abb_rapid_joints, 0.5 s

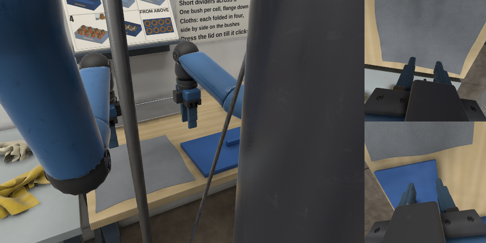R joints -13 7 104 0 -111 -78, 463 -126 118, 0 0 -100, 100 1 0, 42. L joints -13 7 104 0 -111 -77, 462 130 118, 0 0 -100, -100 -1 0, 40. Torso joints 802. Base. Camera -207 152 500, 83 -31 -47, -38 -92 -5
T_ROB_R: MoveAbsJ [-13.1,7.5,103.7,-0.1,-111.3,-77.6], vmax, fine, tool0;
T_ROB_R: g_MoveTo 42.4;
T_ROB_L: MoveAbsJ [-12.7,7.0,104.4,0.1,-111.1,-76.6], vmax, fine, tool0;
T_ROB_L: g_MoveTo 39.7;
Set_torso [801.6];
Set_base [0.0,0.0,0.0];

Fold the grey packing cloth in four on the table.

T_ROB_R: MoveAbsJ [-12.6,7.3,103.8,0.1,-111.2,-78.0], vmax, fine, tool0;
T_ROB_L: MoveAbsJ [-13.1,7.1,104.2,-0.1,-111.2,-76.2], vmax, fine, tool0;
Set_base [-6.1,64.4,0.2];
